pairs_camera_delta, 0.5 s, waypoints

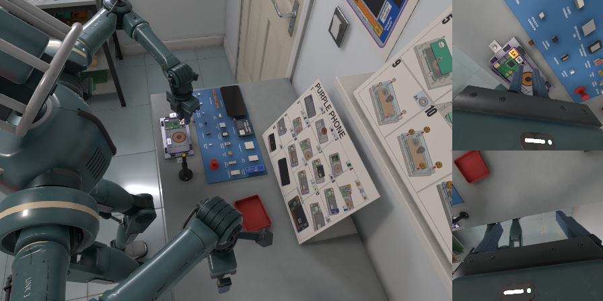R -19 229 719, -4 57 82, 22 81 -55, 110. L -148 -113 1214, -4 56 82, 78 54 -33, 19. Base. Camera 1004, 4 -57 -82

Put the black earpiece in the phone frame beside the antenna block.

R: position x=+0 y=+0 z=+0 | L: position x=+65 y=+21 z=-10 rotation rx=+1.4 ry=-21.9 rz=-32.7 grip=+5 | base forward=+0 left=+0 turn_left=+0.0
